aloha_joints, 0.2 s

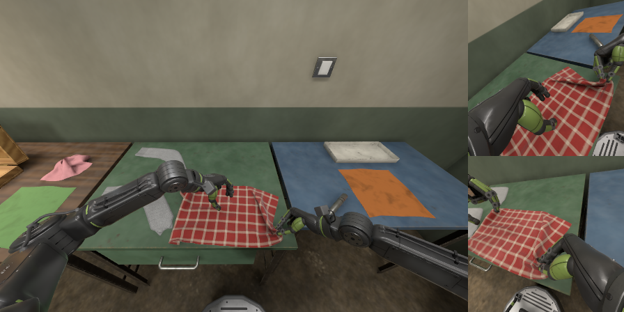R joints 16 71 -48 125 64 -31 62, 347 -158 861, -21 70 -69, 97 6 -23, 0, tips 15 38 125, 23 49 125, 7 48 126, -10 43 56, -22 41 51. L joints 51 40 -59 120 56 -67 42, 418 35 934, -16 -25 -95, -84 54 0, 48, tips 15 -15 124, 24 -78 125, 6 -78 125, -10 -41 66, -21 -39 60. Torso joints 434. Base. Head 0 41. Camera 106 -1 1411, 75 0 -66, 0 -100 0
[0.884, 0.692, -1.022, 2.087, 0.973, -1.177, 0.726, 0.50, 0.015, -0.015, 0.124, 0.024, -0.078, 0.125, 0.006, -0.078, 0.125, -0.010, -0.041, 0.066, -0.021, -0.039, 0.060, 0.287, 1.241, -0.837, 2.185, 1.120, -0.548, 1.077, 0.00, 0.015, 0.038, 0.125, 0.023, 0.049, 0.125, 0.007, 0.048, 0.126, -0.010, 0.043, 0.056, -0.022, 0.041, 0.051, 0.434, 0.000, 0.000, 0.000, 0.000, 0.715]

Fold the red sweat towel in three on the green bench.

[0.956, 0.523, -1.095, 1.928, 0.970, -1.170, 0.596, 0.50, 0.015, -0.015, 0.124, 0.025, -0.078, 0.126, 0.006, -0.078, 0.125, -0.010, -0.040, 0.066, -0.021, -0.039, 0.060, 0.285, 1.245, -0.839, 2.180, 1.141, -0.531, 1.062, 0.00, 0.017, 0.056, 0.119, 0.021, 0.040, 0.122, 0.006, 0.041, 0.122, -0.010, 0.043, 0.056, -0.021, 0.041, 0.052, 0.434, 0.000, 0.000, 0.000, 0.000, 0.715]
